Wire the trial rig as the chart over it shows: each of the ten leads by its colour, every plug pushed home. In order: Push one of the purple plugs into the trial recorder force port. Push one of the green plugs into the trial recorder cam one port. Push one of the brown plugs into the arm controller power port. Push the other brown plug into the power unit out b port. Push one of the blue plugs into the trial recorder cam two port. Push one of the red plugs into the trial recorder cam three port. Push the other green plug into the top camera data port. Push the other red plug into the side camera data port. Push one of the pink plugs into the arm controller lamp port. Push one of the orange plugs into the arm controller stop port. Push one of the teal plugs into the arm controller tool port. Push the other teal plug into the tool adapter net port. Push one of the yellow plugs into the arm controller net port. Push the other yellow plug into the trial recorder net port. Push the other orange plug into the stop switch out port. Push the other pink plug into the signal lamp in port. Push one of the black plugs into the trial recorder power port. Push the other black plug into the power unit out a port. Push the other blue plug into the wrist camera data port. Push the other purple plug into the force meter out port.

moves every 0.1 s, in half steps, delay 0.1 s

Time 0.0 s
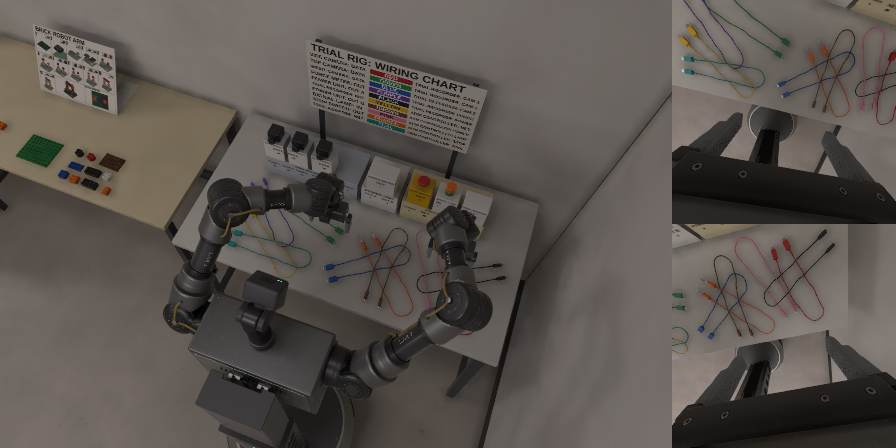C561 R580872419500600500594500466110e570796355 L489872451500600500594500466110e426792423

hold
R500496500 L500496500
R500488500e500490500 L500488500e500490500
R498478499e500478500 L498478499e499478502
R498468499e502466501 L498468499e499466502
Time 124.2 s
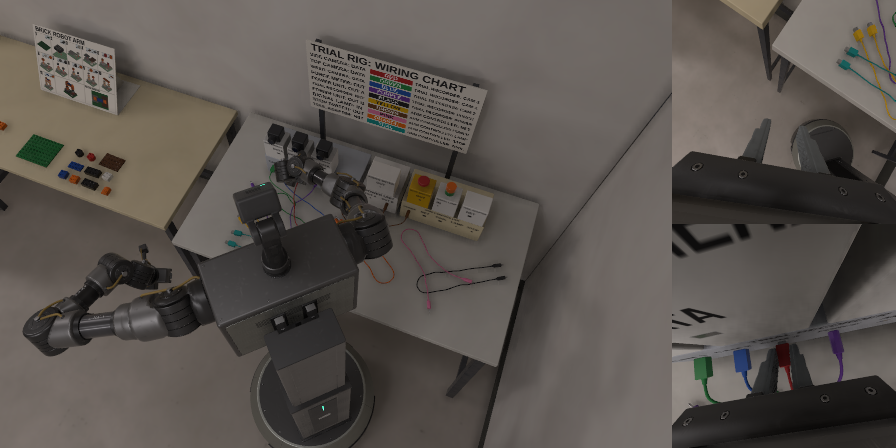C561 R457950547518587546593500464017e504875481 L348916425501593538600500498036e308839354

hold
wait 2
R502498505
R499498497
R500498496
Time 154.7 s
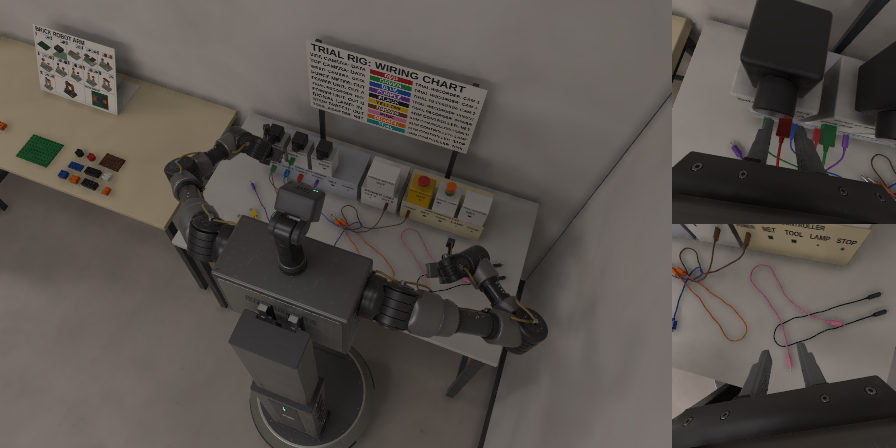C561 R580916431498593538600500507036e620849357 L435925554518587546593500464030e373854485

L509496430500514500500
L526496414500518500500
L539496407500518500500
L553496408500518500500e495508493
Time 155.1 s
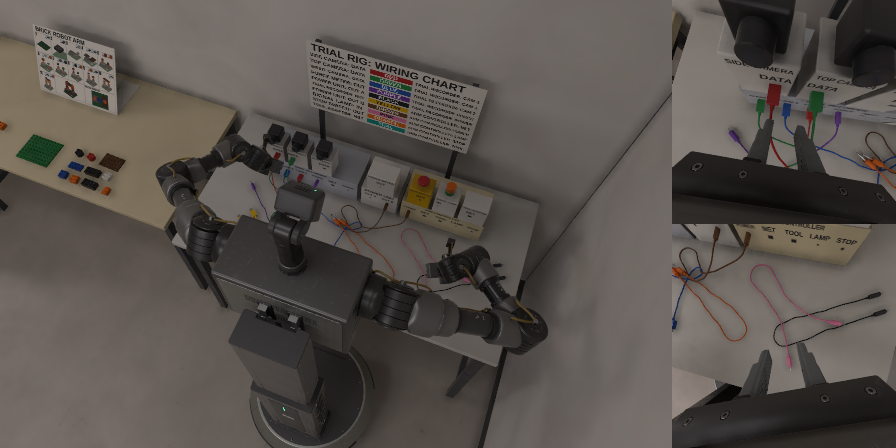C561 R580916430498593538600500507036e620849357 L437924540522587545590500456030e366855481

L559498409500518500500e507510499
R499500502 L562496415500516500500
L566496420500516500500
L570496431498518499500
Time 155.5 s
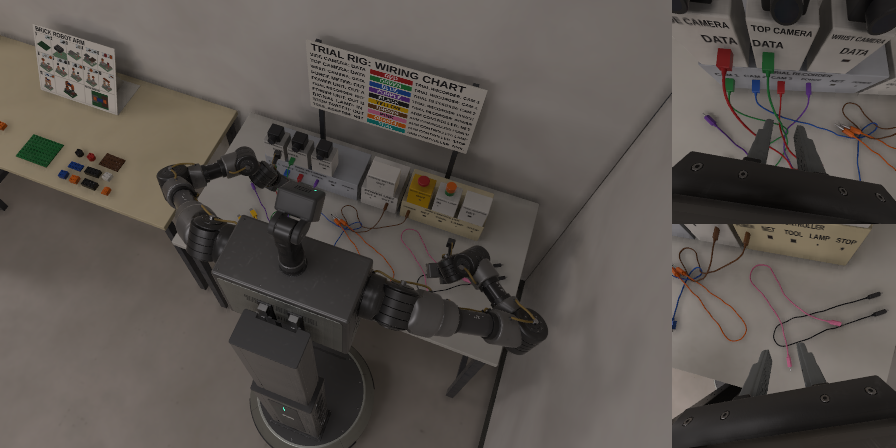C561 R580916430498593538600500507036e620849357 L448923522527586542584500445030e367858480

L568496439498518499500
L561496447500516500500
L552498455500512500500
L530498473500508500500
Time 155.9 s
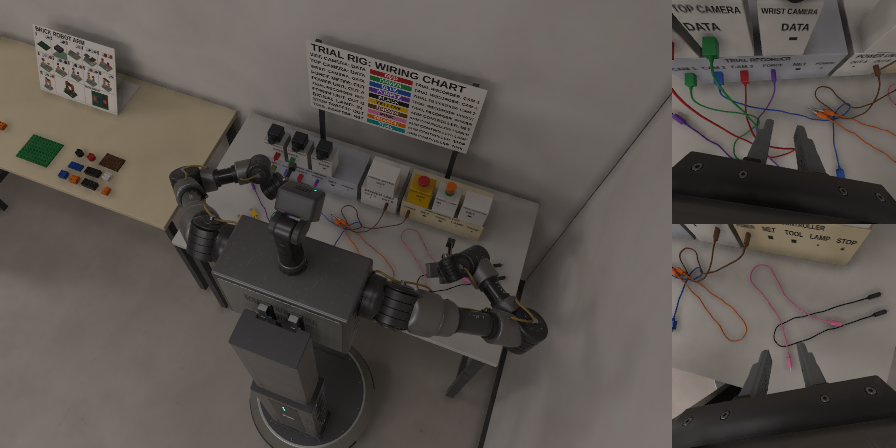C561 R580916431498593538600500507036e620849357 L462922508532586538576500436030e376862482

hold
R499500497 L501500498
hold
hold
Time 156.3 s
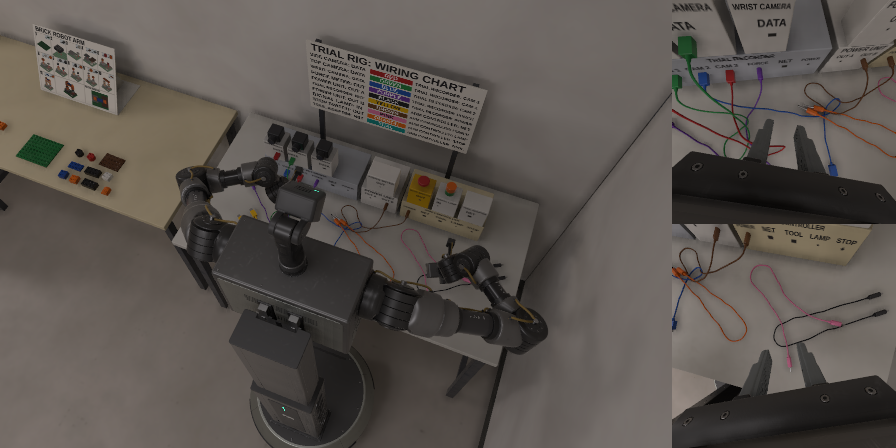C561 R580916430498593538600500507036e620849357 L466922505534586537574500433030e379863483

R499500502 L498500499 B500500497
B500500491
R500500500 L500500500 B500500482
B500500473
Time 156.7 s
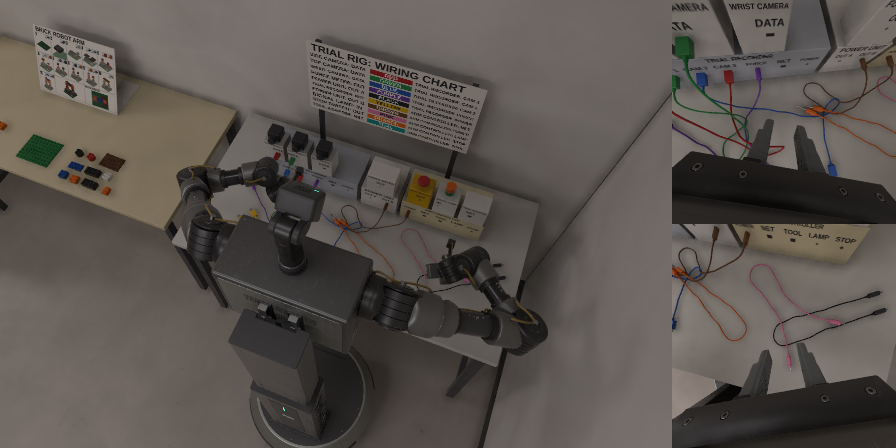C561 R580916429498593538600500506036e620849355 L467922505534586537573500432030e380863483

B500500464
R504500497 B500500455
L503500499 B500500448
B500500441
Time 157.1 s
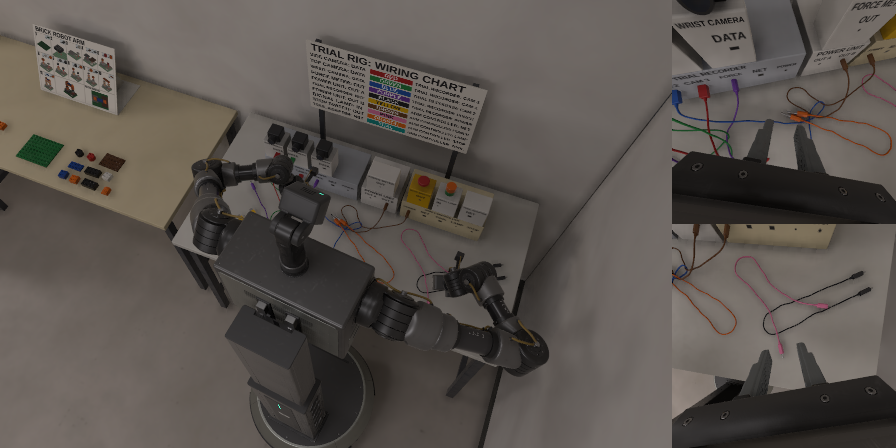C561 R587916414503593537600500493036e616849333 L484922504539586532564500423030e398863495

B500500435
R499500497 L501498498 B500500430
B500500427
B500500423
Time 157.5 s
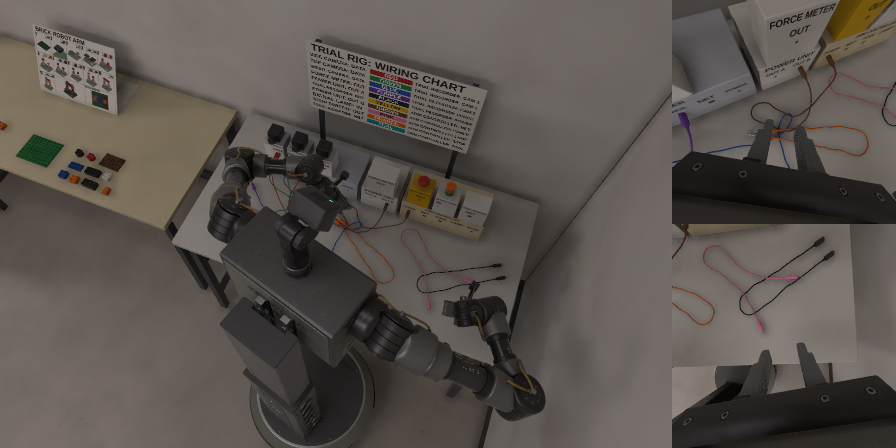C561 R593916392509593536597500476036e609849310 L508922498544586525550500413030e419863503

B500500421
L500500500 B500500420
B500500420
B500500422
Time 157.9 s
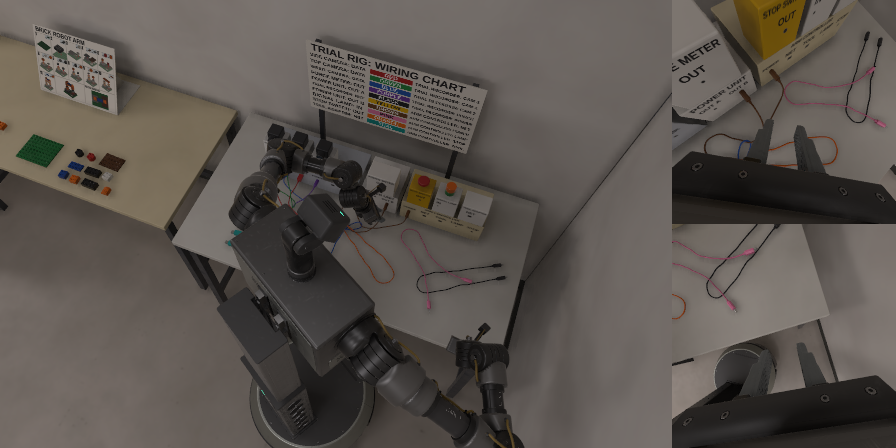C561 R595916360518593533588500453036e590849277 L538922484548586514528500404030e453863511

B500500422
B500500426
B500500431
B500500436
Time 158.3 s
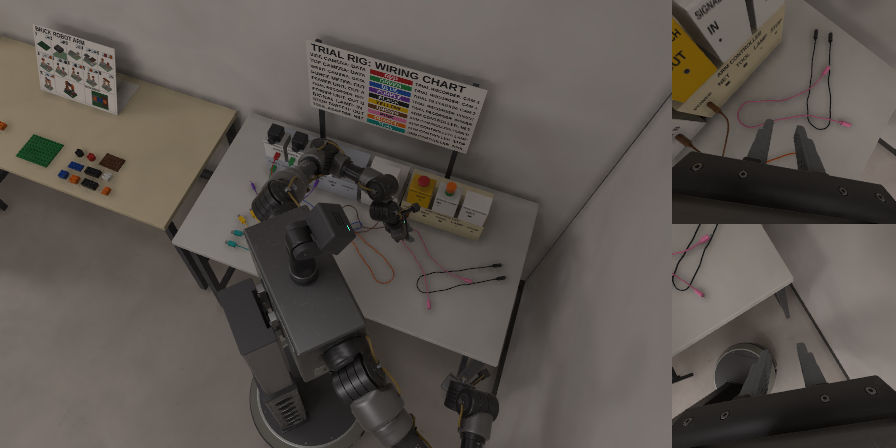C561 R590916330525593528575500434036e565849250 L563922464550586502504500400030e486863510

R499498502 B500500442
B500500450
L499500502 B500500457
B500500466
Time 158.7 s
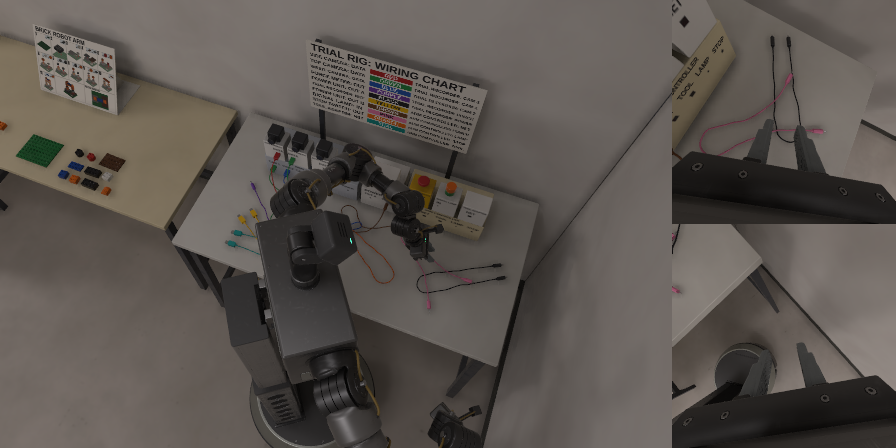C561 R580916306530593523561500420036e538849232 L580922443550586492485500401030e515863502

R501500503 B500500474
L498500504 B500500483
R501500503 B500500492
L498500504
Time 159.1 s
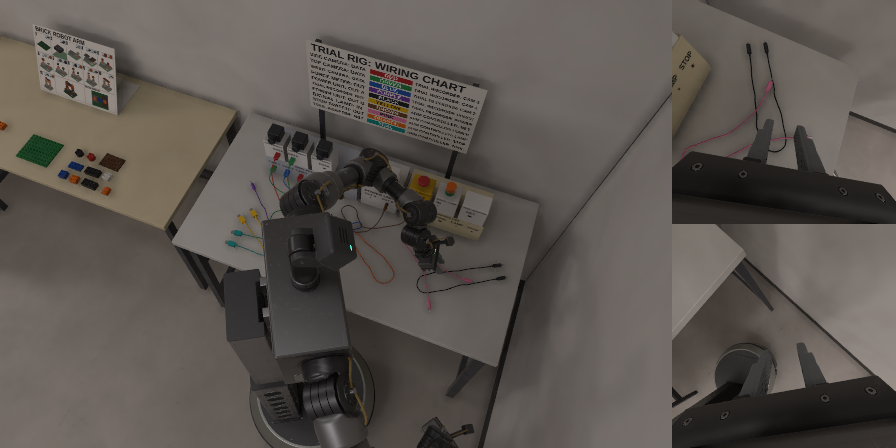C561 R575916299532593521555500417036e531849228 L584922435549586489478500402030e522863499

hold
hold
hold
L522522505500502500500
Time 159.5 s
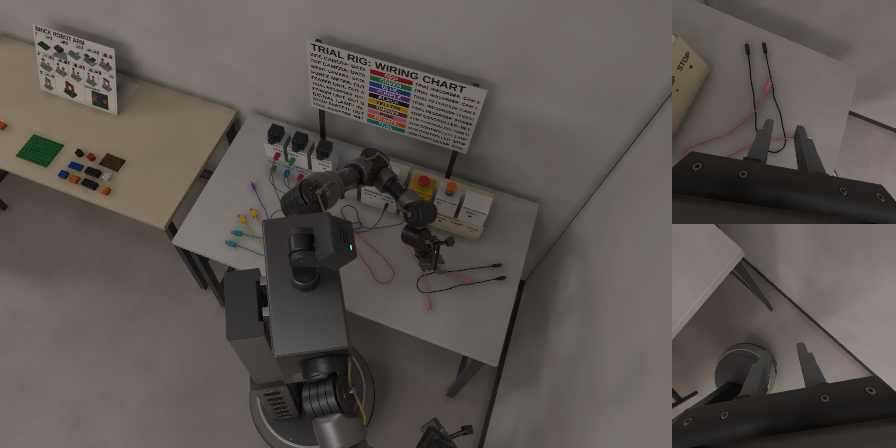C561 R575916299532593520555500416036e530849228 L584922435549586489478500403030e522863499

L548546512500504500500
L571562516500506500500
L582570513500510500500
L587574511500512500500
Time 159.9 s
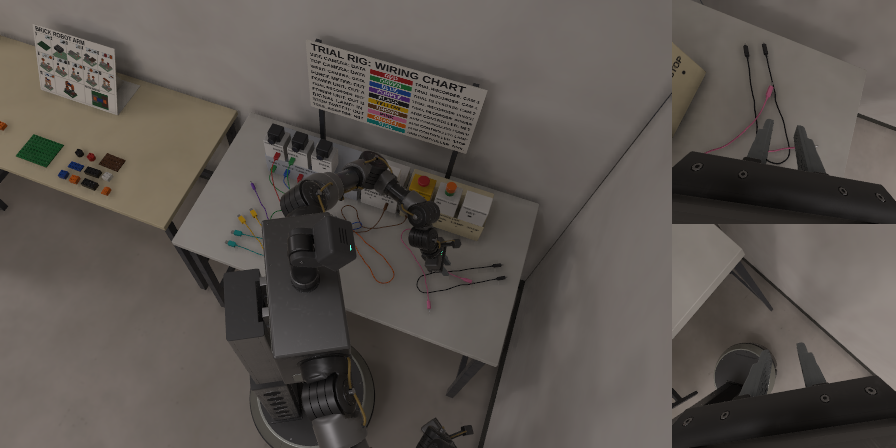C561 R575916299532593520555500416036e530849228 L595932437548587487474500403030e523867496

L587574511501510498500
L582568513499510497500e539508453
L568562514499510497500e540504456
L550548513501508498500
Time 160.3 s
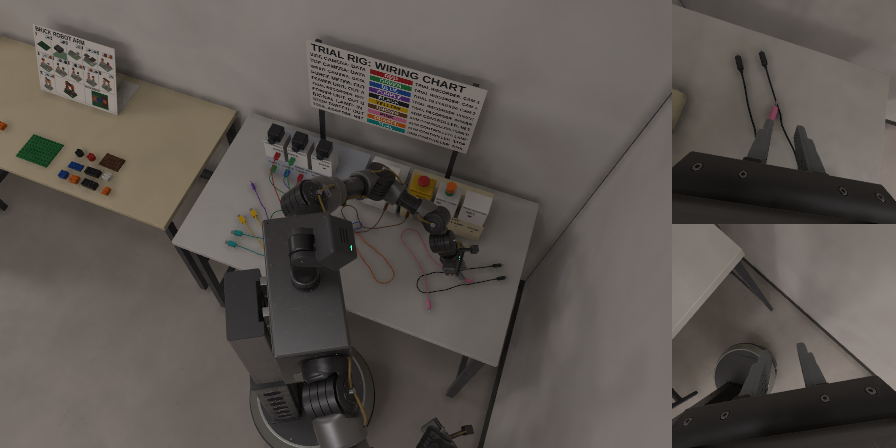C561 R575916299532593520555500416036e530849228 L611947440547587483467500406030e530869486

L531534510
L515518506500502500500
hold
R498500499
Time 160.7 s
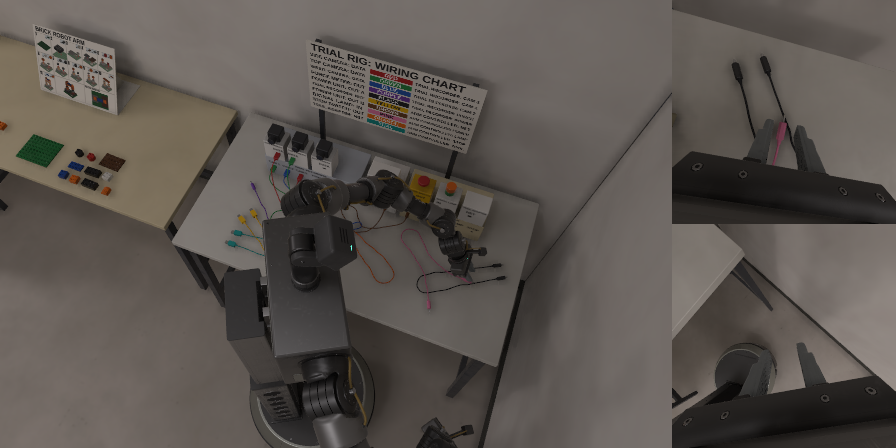C561 R575916299532593520555500416036e530849228 L617953441546587482464500407030e533870482

hold
hold
hold
hold
L497524501500500500489
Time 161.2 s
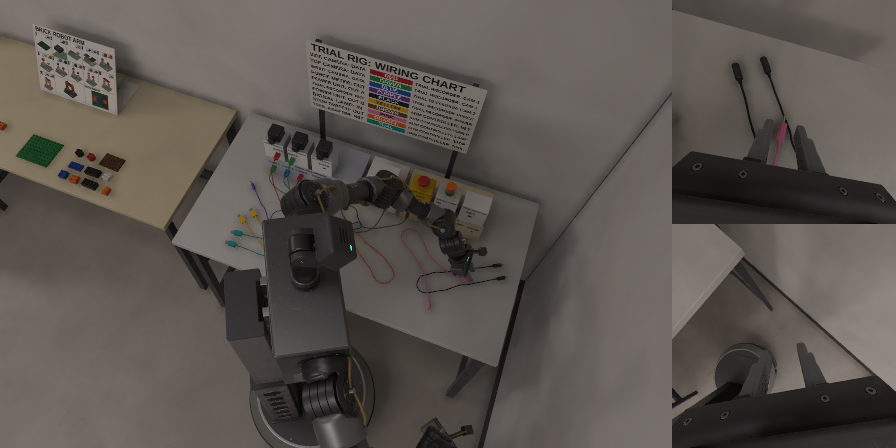C561 R575916299532593520555500416036e530849228 L617953441546587482464500407030e533870482

L495548502
L495552502
L497538501
L500522500
